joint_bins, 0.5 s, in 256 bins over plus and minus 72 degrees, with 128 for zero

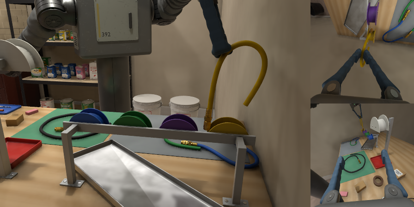R joints -45 26 72 126 -81 95 -89, 259 -440 1060, 73 64 -22, 66 -75 1, 124. L joints 108 -5 -105 38 119 -89 114, 771 -9 1135, 47 4 -88, -62 72 -30, 8. Camera 1157 -329 1191, -86 40 -32, 43 90 0

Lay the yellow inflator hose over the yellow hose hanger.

128 128 128 128 128 128 128 255 118 132 129 128 128 139 118 0
